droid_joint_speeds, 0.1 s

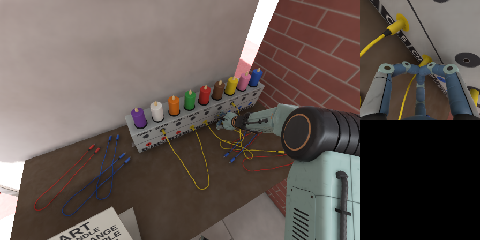R joints -18 49 88 -82 -20 114, 619 316 51, 44 54 -72, 90 -26 36, 1, tips 0 -10 133, 5 2 131, -7 6 134. Torso joints 270. Base. Head 30 51. Camera 39 249 714, 54 32 -78, 51 -86 0

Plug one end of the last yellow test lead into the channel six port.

[0.03, -0.09, 0.15, 0.12, -0.03, -0.15, 0.84, 0.000, -0.030, 0.011, 0.030, 0.016, 0.012, -0.030, 0.015, 0.009, 0.000, 0.000, 0.000, 0.00, 0.00, 0.00]
